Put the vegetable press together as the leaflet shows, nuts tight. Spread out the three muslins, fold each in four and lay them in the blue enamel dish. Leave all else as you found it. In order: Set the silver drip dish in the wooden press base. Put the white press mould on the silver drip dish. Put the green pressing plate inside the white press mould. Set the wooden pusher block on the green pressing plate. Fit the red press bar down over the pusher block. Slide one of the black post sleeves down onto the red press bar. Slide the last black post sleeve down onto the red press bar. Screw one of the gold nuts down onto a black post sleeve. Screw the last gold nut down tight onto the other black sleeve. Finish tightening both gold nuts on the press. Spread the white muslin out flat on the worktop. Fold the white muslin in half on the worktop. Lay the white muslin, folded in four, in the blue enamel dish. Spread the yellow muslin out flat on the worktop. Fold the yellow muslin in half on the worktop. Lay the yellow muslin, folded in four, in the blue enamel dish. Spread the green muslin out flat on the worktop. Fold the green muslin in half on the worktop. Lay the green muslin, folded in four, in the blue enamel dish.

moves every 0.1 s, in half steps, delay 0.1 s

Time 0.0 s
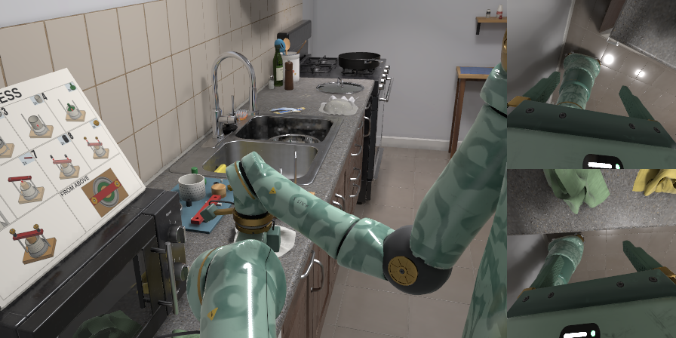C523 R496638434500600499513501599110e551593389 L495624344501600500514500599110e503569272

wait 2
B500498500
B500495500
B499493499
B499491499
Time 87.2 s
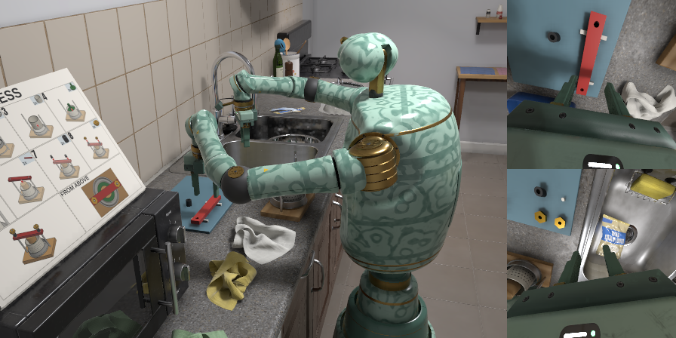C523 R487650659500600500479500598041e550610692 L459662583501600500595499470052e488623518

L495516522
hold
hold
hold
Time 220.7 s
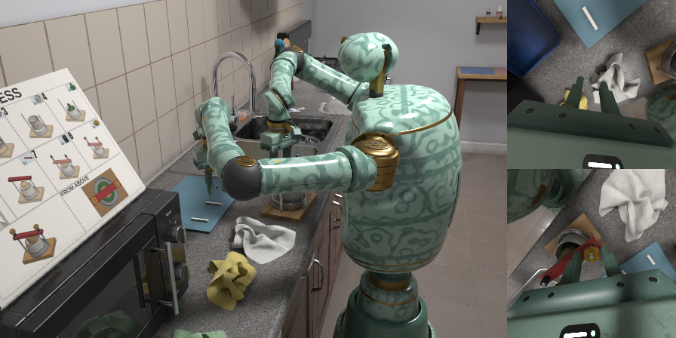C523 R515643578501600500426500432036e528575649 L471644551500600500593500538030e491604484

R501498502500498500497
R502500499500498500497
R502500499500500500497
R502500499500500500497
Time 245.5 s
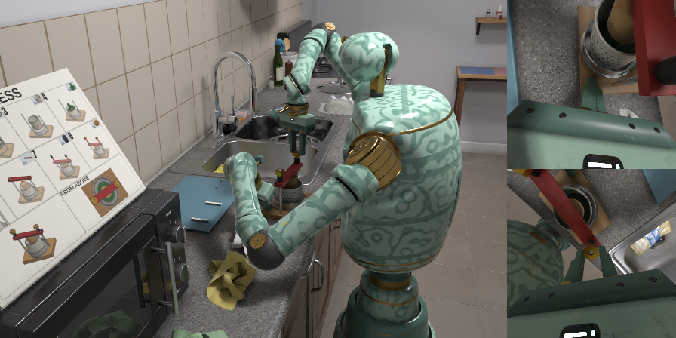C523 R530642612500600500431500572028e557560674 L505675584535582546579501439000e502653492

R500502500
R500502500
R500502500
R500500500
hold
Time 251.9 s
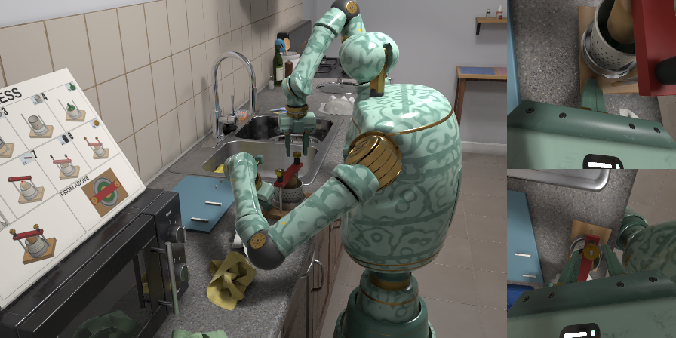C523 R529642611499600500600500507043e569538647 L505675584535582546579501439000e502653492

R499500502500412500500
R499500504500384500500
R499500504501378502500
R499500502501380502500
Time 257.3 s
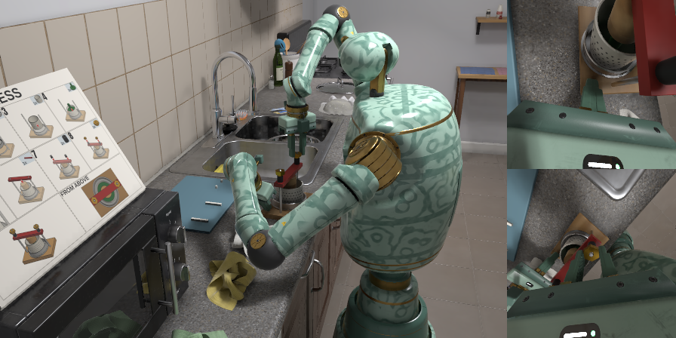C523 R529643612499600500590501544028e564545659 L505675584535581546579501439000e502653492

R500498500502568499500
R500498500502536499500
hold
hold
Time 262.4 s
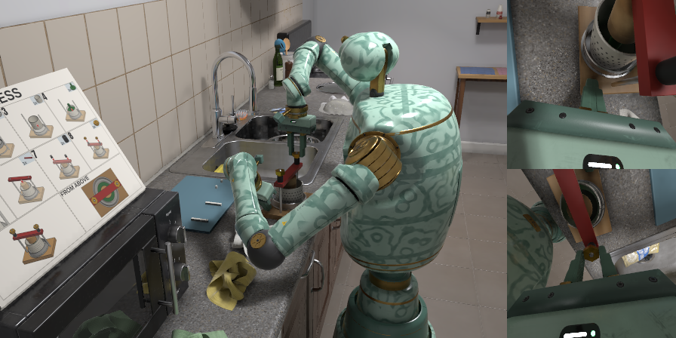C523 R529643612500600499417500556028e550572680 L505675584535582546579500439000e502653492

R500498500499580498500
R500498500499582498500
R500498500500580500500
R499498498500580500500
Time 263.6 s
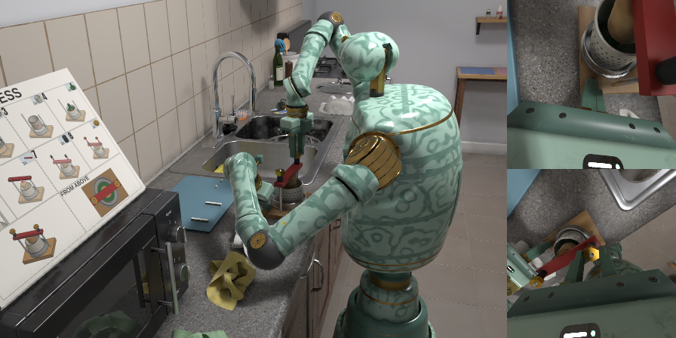C523 R529643612500600499573501568028e561551666 L505675584535581546579501439000e502653492

R500498500502580499500
R500498500501580498500
R500498500499568498500
R500498500500538500500
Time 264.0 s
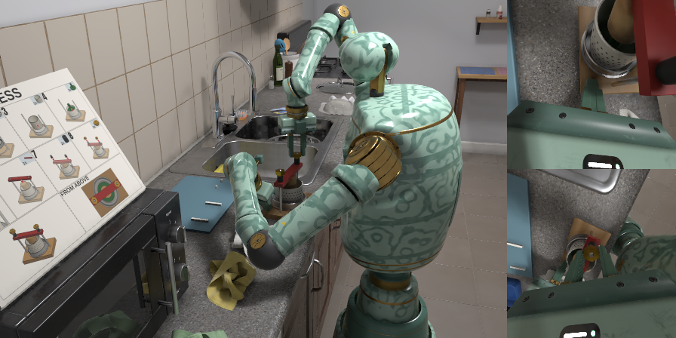C523 R529643612500600500599500516028e565544657 L505675584535581546579501439000e502653492

hold
hold
R500500500500500500515
hold
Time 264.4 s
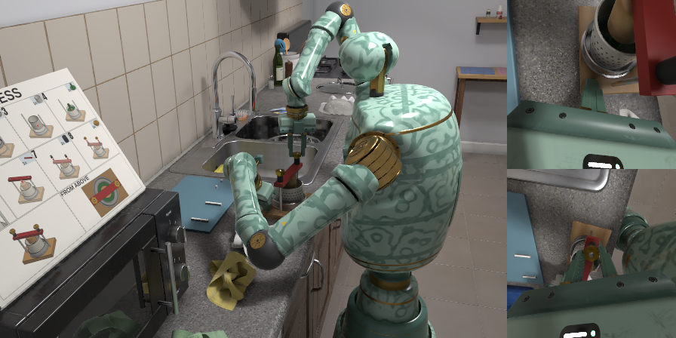C523 R529643612500600500600500506028e566542654 L505675584535581546579500439000e502653492

hold
hold
hold
R500500500500482500500
R500500500500436500500
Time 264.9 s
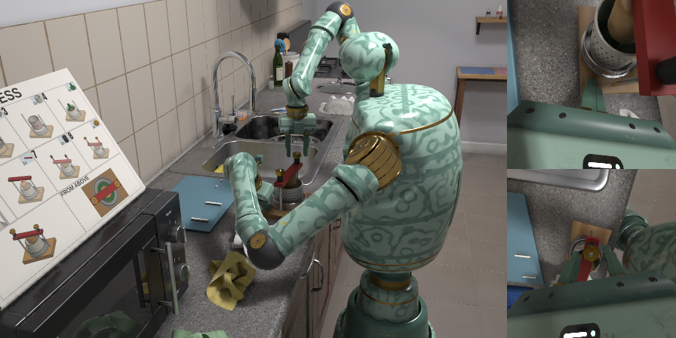C523 R529643612500600500599500511043e566543655 L505675584535581546579501439000e502653492

R500500500500396500500
R498500501501380502500
R500500500501380502500
R500500500500380500500
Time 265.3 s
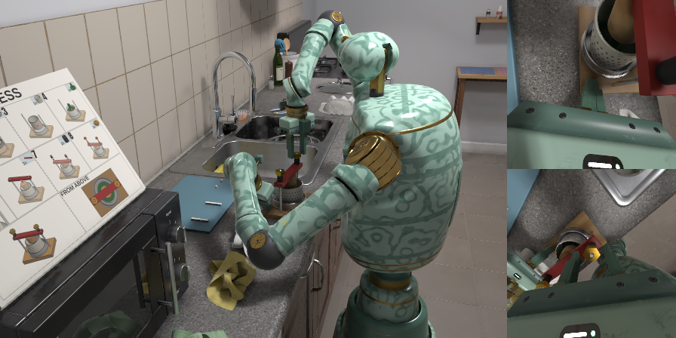C523 R529643612499600500568501573043e561550665 L505675584535581546579500439000e502653492

R500500500500380500500
R498500501500378500500
R500500500500378500500
R500500500500380500500
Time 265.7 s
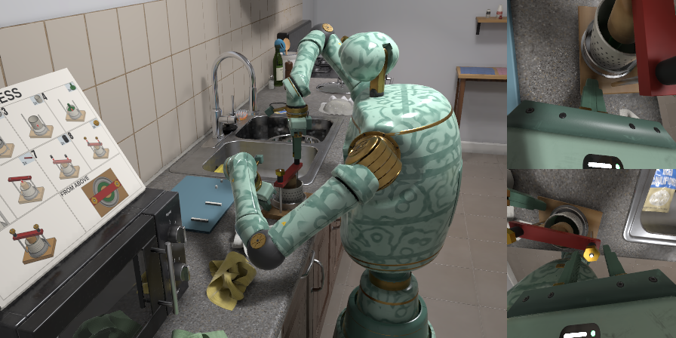C523 R529643612500600500485500599043e555561674 L505675584535582546579501439000e502653492

R500500500500380500500
R500500500501378502500
R500502500501380502500
R500502500500378500500
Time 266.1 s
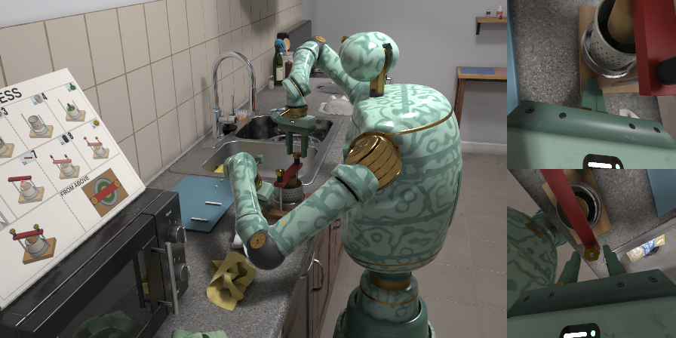C523 R529643612500600500414500550043e550572680 L505675584535581546579500439000e502653492

R500500500500398500500
R500500500500444500500
R500500500500484500500
R500500500
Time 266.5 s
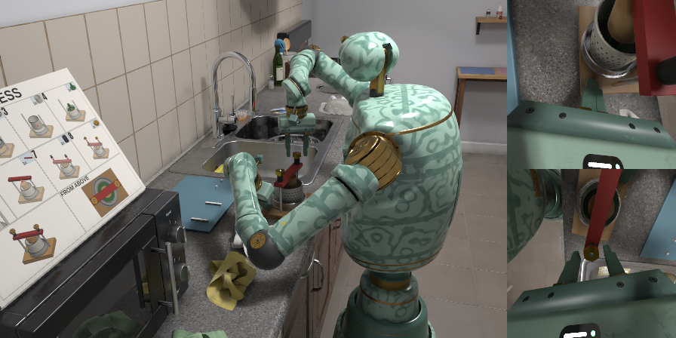C523 R529643612500600500400500494043e547580682 L505675584535581546579501439000e502653492

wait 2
R500500500500500500496
hold
R500500500500500500496
hold
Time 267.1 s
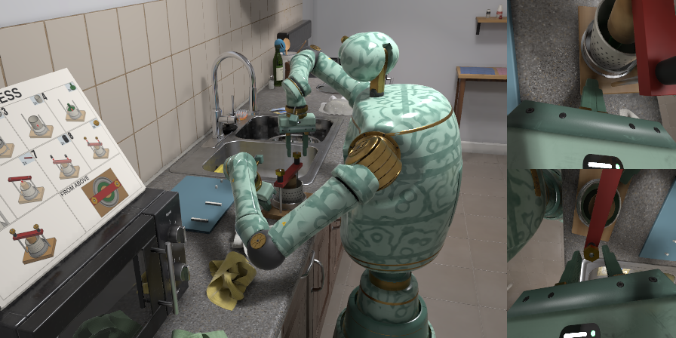C523 R529643612500600500400500494036e547580682 L505675584535581546579501439000e502653492

R500500500500500500496
hold
R500500500500500500496
hold
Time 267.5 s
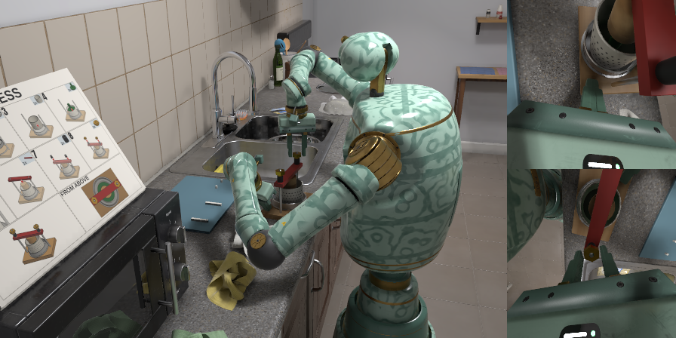C523 R529643612500600500400500494032e547580682 L505675584535581546579501439000e502653492

R500498500500500500496
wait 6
R500500500500514500500
R500500500500544500500
R500500500499568498500
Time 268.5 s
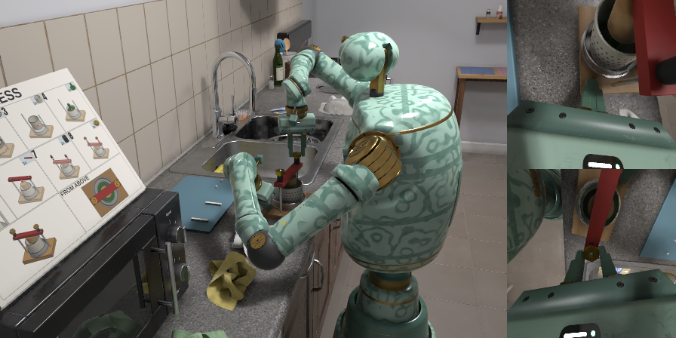C523 R529643612500600500400500498028e547580682 L505675584535581546579501439000e502653492

R500498500499580498500
R500498500499580498500
R500498500500580500500
R500498500500580500500
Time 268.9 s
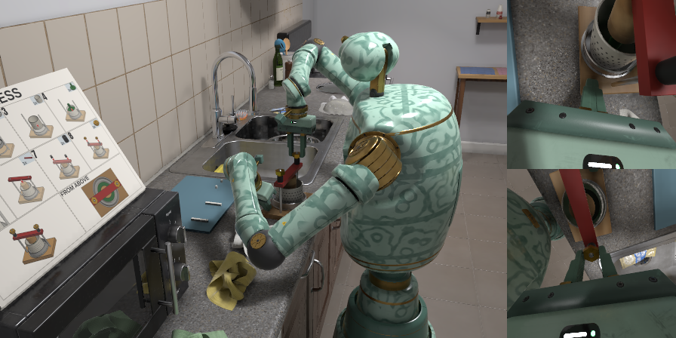C523 R529643612500600499413500550028e550574680 L505675584535581546579501439000e502653492

R500498500499580498500
R500498500499582498500
R500498500499582498500
R500498500501580498500
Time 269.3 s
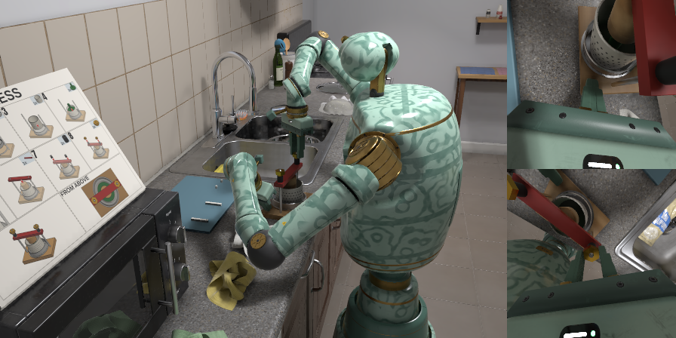C523 R529643612500600499457501590028e553567678 L505675584535581546579501439000e502653492

R499498498501580498500
R499498498500580500500
R499498498500580500500
R500498500500580500500
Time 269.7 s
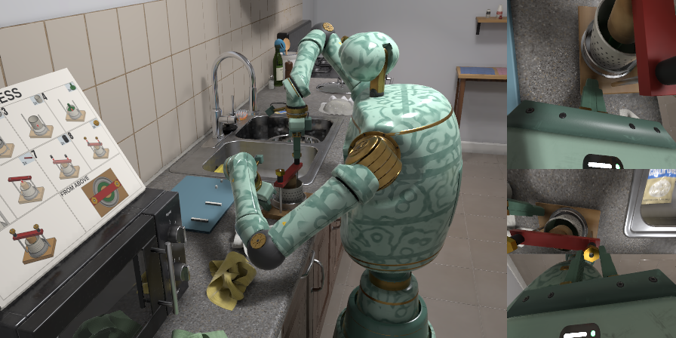C523 R529643612500600500515500599028e556559673 L505675584535582546579501439000e502653492

R500498500500582500500
R500498500500580500500
R500498500499580498500
R499498498499580498500
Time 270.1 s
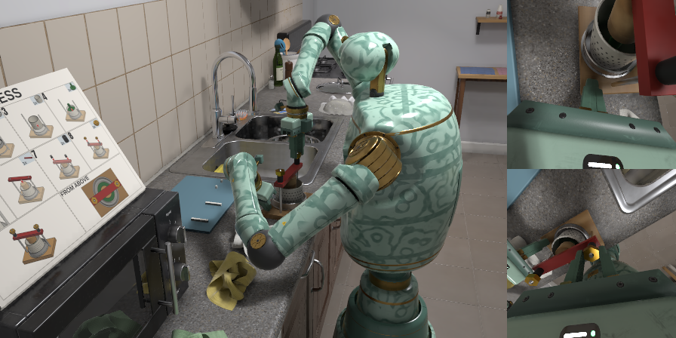C523 R529643612499600500568501573028e560552667 L505675584535581546579501439000e502653492

R501498498500582500500
R501498498500580500500
R502498499500568500500
R502498499499538498500
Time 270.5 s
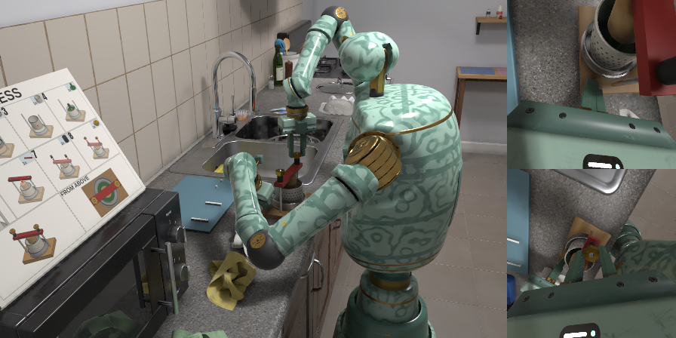C523 R529643612499600500599501516028e565544657 L505675584535581546579500439000e502653492

hold
hold
R500500500500500500515
hold
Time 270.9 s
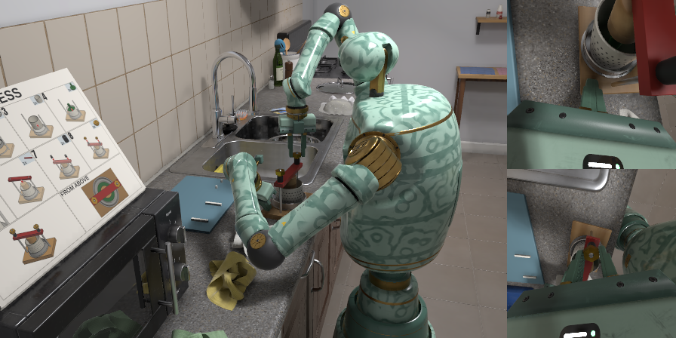C523 R529643612499600500600501505028e565543657 L505675584535581546579500439000e502653492

hold
hold
R500500500500480500500
R500500500500436500500
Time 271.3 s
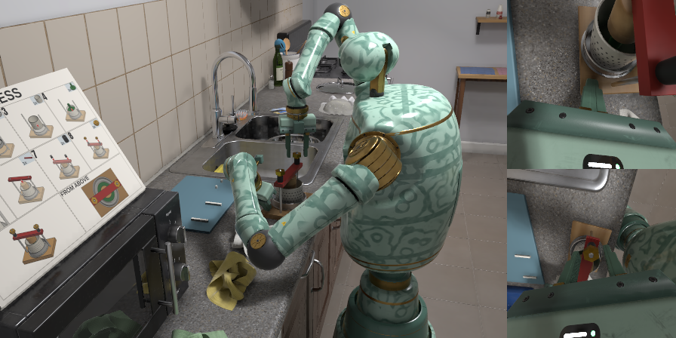C523 R529643612499600500600501507043e565543656 L505675584535581546579501439000e502653492

R500500500500396500500
R498500501500380500500
R500500500501380502500
R500500500501380502500
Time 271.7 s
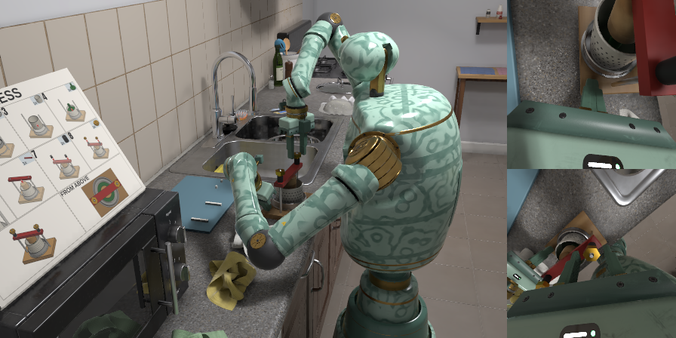C523 R529643612500600500561501580043e559554669 L505675584535581546579500439000e502653492

R500500500500378500500
R500500500500378500500
R500500500500378500500
R500500500500380500500
